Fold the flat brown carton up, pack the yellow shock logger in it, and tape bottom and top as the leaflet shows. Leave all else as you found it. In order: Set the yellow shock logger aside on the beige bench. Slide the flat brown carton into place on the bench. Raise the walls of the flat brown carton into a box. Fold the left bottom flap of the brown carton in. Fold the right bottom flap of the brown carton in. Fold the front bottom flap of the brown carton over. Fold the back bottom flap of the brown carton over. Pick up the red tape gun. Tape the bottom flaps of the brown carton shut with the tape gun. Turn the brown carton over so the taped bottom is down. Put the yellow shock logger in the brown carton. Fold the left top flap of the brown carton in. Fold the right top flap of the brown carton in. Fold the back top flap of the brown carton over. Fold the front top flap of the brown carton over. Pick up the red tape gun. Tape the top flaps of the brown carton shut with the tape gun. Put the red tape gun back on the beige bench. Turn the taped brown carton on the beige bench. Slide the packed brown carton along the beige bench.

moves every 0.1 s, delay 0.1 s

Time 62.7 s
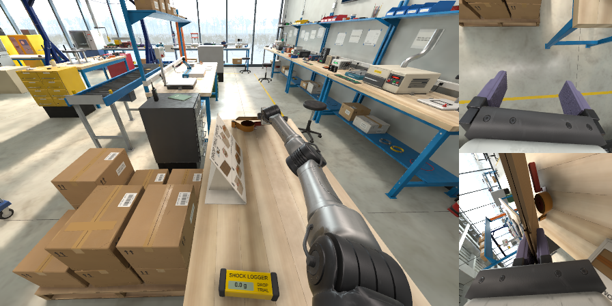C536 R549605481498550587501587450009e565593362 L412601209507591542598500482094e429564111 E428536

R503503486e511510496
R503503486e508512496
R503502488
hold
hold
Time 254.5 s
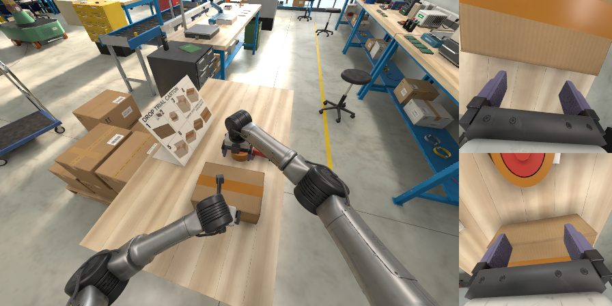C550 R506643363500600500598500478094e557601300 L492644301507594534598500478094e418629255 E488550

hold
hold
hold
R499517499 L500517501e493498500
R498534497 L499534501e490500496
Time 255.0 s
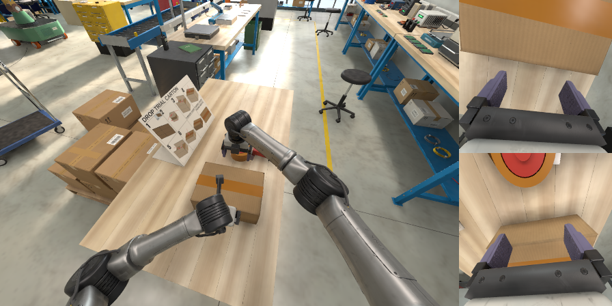C550 R506643363500600500598500478094e557601300 L492644301507594534598500478094e418629255 E488550

R498542495 L497541500
R498537495 L499537500
R499523495 L501523504
R499507494 L501507507
R498500494 L501500508
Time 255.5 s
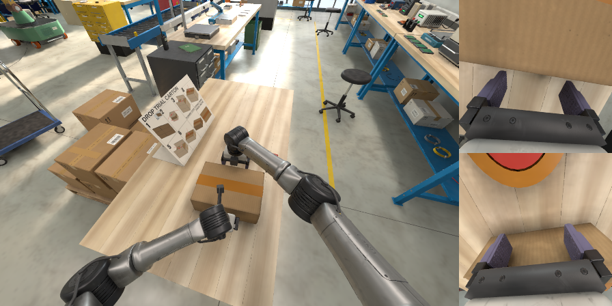C550 R505660361501600500598499478094e555608297 L491662302507594534598500478094e415632252 E488550

R500500494500501500500 L501500508
R506500495499504501500 L501500506500504499500
R513500497497508501500 L500499505501508499500
R521501497496512501500 L498499507502512500500
R526501496495516502500 L498499509502516500500
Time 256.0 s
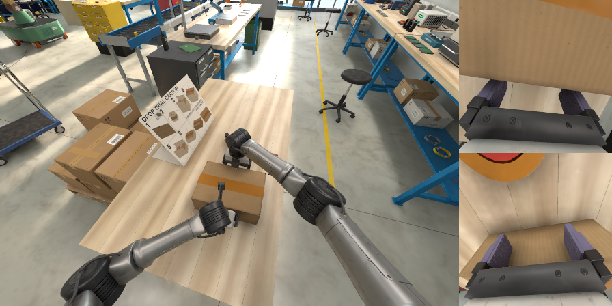C550 R506660359500600499597500474094e559610296 L492662305509594533597500474094e415631252 E488550

R529501494494518503500 L498500511501518499500
R529501493494518503500 L498500512501518499500
R528502492495518503500e525511492 L499499513502518499500
R527501492495519503500e526512490 L500500513502518499500
R526501490495519504500 L501500514502519499500
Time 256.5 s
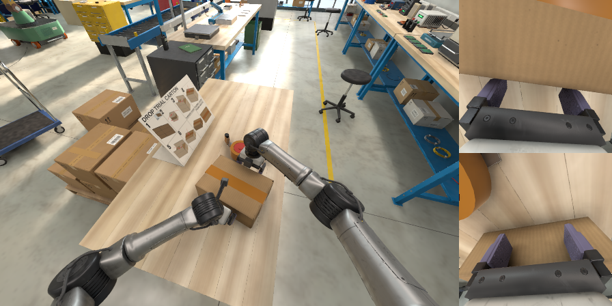C550 R522661356493599491583500444094e573614294 L491662310521593531583500444094e411626254 E488550

R526501489495519504500 L502500515501519499500
R525501489496518504500 L503499516501518498500
R524501489496518504500 L504499517501518498500
R523501487496518505500 L505499517501518498500
R522501487496518505500 L506499517501518498500
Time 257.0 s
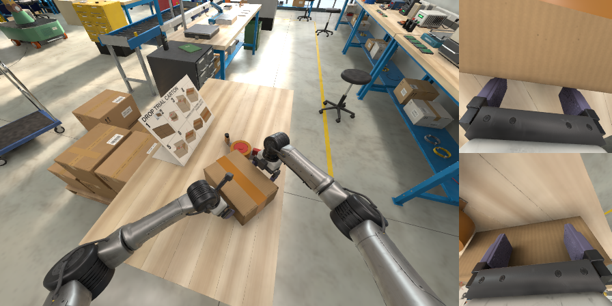C550 R536661351483598487559500419094e588619287 L491662318532592523559500419094e411621258 E488550

R521501487497519505500 L508500518501518499500
R520501486498519506500 L508500518501518499500
R518501485498518506500 L509500518501518498500
R517502485498518506500 L510500519501518498500
R516501486499518506500 L511499520501518499500
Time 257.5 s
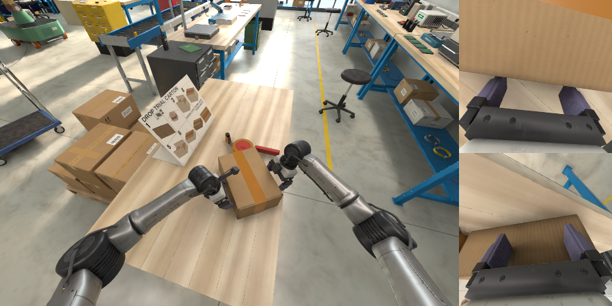C550 R548661343469595491528500404094e603624277 L495662327541590512529500404094e418617264 E488550

R515501486499517506500 L512500519500517499500
R512501488499514504500 L512500515500514499500
R509501492500510503500 L508500510500510499500
R511500496500505502500 L497500505
R514500499e506500493 L488500502500502500500
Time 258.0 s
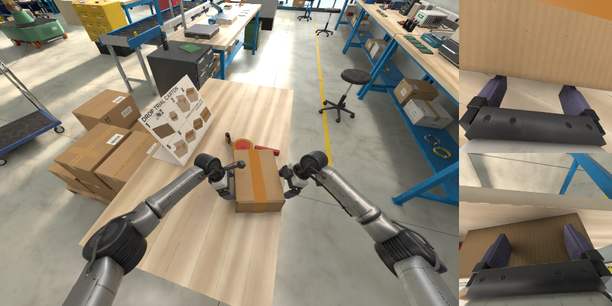C550 R555662337460592499502500400094e613626266 L499662336545589501502500400094e431612270 E488550

R510500500 L488501500
hold
hold
R501500500
R501498499 L500497500500499500500
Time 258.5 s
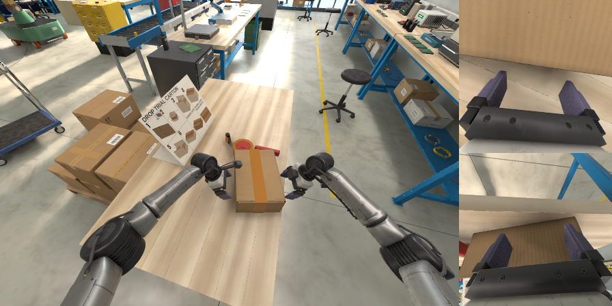C550 R559662336459591500500500400094e615627264 L496662337545589499499500400094e430612270 E488550

R501488494504494498500 L496482499500496501500
R502475487509488496500 L490465498500492502500
R500466480512483494500 L478454496499488502500
R497462474512479493500 L467450492499486502500
R491463468512477492500 L457452489499486502500
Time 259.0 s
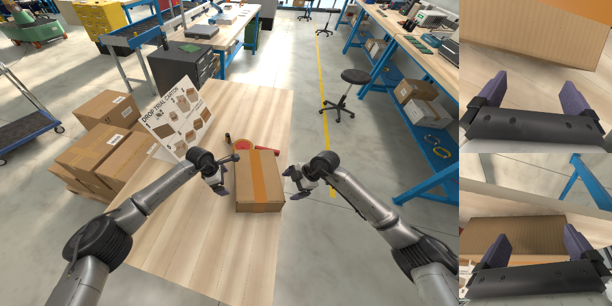C550 R559653331464593505515511402094e621622262 L492649336543590504510500401094e421608270 E488550

R486466465513477491500 L451456487499486502500
R481472463512477491500 L448460486499485501500
R476479462511476490500 L446463485499485501500
R471488462510476490500 L444466485499486501500
R467495463510476490500 L443468485499486501500
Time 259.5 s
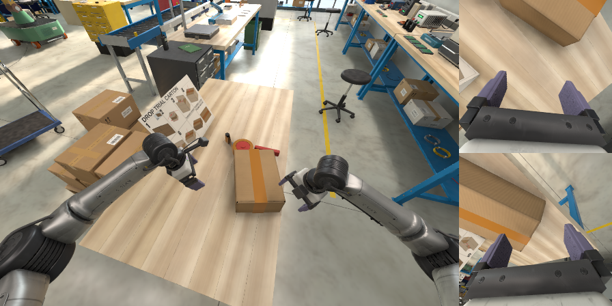C550 R551636312476596514558526422094e627615261 L466626329538591515537500407094e395598261 E488550

R465505466509476489500 L442471484500485500500
R464514470509476488500 L441472484500485500500
R465524475508476488500e471513517 L440473484500485500500
R467531481507477487500e472508518 L440474484500486500500
R473537490507478487500e474510513 L441476484501486499500
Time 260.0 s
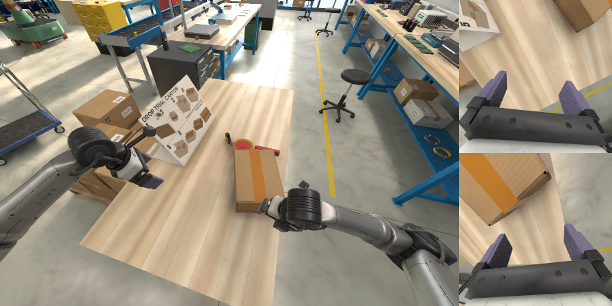C550 R533641295489597523590520461094e614621269 L434609320532591525561500421094e374589245 E488550

R478540496506478488500 L442478484501486499500
R485537501504481489500 L451483486500488500500
R492529504503486491500 L464487490500491500500
R498515505502493495500 L481493496
R501504502 L494498499
